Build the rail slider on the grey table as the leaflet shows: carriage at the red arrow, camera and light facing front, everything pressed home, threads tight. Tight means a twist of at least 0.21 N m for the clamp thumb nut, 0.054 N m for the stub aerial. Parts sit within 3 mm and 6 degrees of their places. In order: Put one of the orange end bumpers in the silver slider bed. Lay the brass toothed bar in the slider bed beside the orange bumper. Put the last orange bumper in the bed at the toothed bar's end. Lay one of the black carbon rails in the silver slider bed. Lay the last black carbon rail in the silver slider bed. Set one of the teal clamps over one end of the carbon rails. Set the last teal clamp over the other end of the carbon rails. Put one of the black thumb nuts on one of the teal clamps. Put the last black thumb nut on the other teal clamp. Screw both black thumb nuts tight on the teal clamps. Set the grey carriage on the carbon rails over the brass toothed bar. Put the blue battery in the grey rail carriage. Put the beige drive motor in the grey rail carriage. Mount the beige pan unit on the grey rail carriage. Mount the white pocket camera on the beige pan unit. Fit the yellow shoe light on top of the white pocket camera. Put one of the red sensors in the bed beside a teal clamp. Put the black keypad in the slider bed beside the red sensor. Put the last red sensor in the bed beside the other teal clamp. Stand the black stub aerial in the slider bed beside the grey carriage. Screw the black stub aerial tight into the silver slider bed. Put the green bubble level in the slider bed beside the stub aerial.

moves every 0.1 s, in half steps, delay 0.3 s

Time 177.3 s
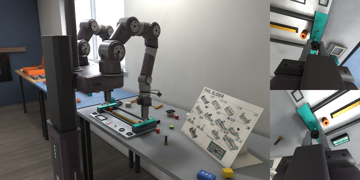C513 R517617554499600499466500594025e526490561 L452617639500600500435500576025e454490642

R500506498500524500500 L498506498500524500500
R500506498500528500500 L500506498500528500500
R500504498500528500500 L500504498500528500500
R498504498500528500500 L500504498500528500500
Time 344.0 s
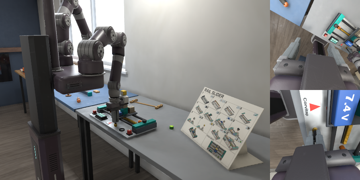C513 R472627564500600499575500566011e479502582 L417554655500600500585500447085e403443612

R500498498502534500500
R500498498502550500500
R500498498502578500500
R500498498502598500500
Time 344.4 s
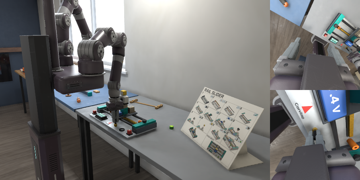C513 R472627564500600500592500540011e479502582 L417554655500600500585500447085e402443612

R500498498502604500500
R502498498502604500500
R502498498502606500500
R502498498502590500500
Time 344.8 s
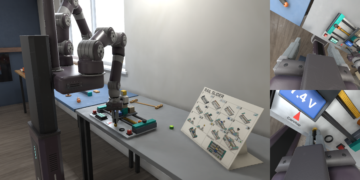C513 R472627564500600499597500475011e479502582 L417554655500600500585500447085e403443612

R502498498502562500500
R502498498502542500500
R502498498502536500500
R502498498502536500500
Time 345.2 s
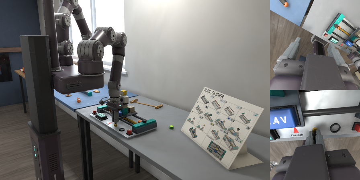C513 R472627564500600499566500425011e480502582 L417554655500600500585500447085e403443612

R502498498502534500500
R501498496502550500500
R501498496500578500500
R501498496500598500500
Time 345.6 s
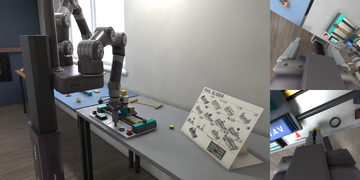C513 R472627564500600500540500408011e480502582 L417554655500600500585500447085e403443612

R501498496500604500500
R501498496500606500500
R501498496500606500500
R501498496500604500500e501502508 Le500500498
